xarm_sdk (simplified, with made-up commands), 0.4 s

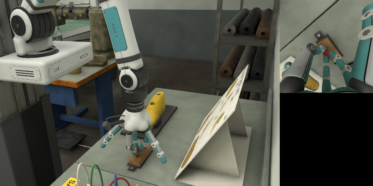R 453 -78 54, 0 0 -100, 10 100 0, 11, tips 0 -14 147, 108 -35 133, 7 10 147, -8 12 146, -107 -35 134. Camera 729 -790 568, -31 87 -38, 94 33 -4
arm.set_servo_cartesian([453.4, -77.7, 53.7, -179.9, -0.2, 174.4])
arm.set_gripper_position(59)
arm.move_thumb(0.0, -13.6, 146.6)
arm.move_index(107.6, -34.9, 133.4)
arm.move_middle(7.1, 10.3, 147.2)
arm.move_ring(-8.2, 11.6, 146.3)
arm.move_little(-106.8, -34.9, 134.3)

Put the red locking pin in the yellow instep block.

arm.set_servo_cartesian([453.7, -77.9, 80.7, -179.9, -0.2, 174.4])
arm.set_gripper_position(0)
arm.move_thumb(0.0, -3.2, 141.1)
arm.move_index(98.2, -31.8, 140.3)
arm.move_middle(1.0, 1.7, 141.5)
arm.move_ring(-4.3, 5.4, 142.3)
arm.move_little(-97.5, -31.8, 141.1)
